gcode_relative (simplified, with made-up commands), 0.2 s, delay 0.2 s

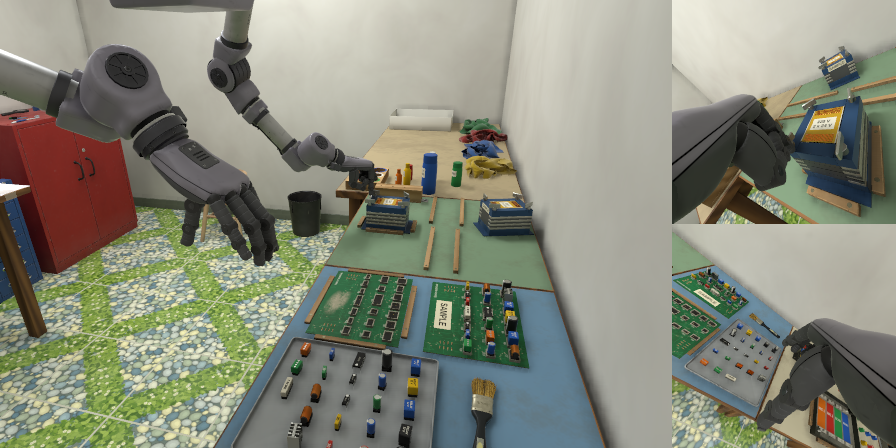R 220 -351 1069, 0 0 -100, 100 0 0, 96, tips 15 -12 123, 26 105 124, 5 106 125, -16 106 122, -40 102 103. L 253 437 873, 30 18 -94, -71 -62 -35, 0, tips 21 -44 80, 20 -45 124, 5 -44 74, -11 -40 66, -27 -37 59. Base. Camera 497 -809 1316, -25 88 -40, 96 27 -2

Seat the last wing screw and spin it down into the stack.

T2 G91 G1 X7.5 Y9.2 Z0.6
T2 M100 (index) -0.2 0.6 0.1
